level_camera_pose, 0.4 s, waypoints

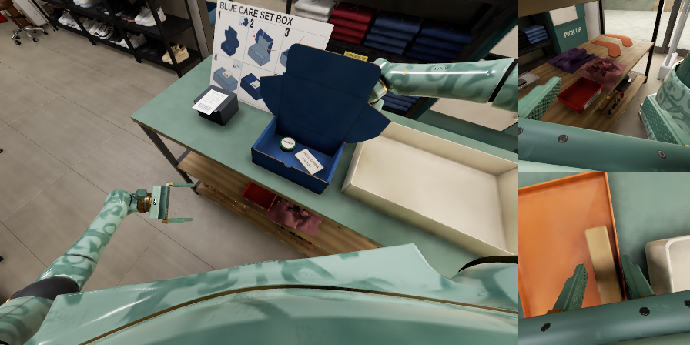R 327 452 474, 15 94 31, 89 0 -45, 46. L -248 594 215, 96 26 10, 3 28 -96, 110. Base. Camera 1289, 0 87 49, 100 0 0
R582613369515594531589500455046 L438649304596526510503528404110 B500500500

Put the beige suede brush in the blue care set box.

R582615369515594531589500455046
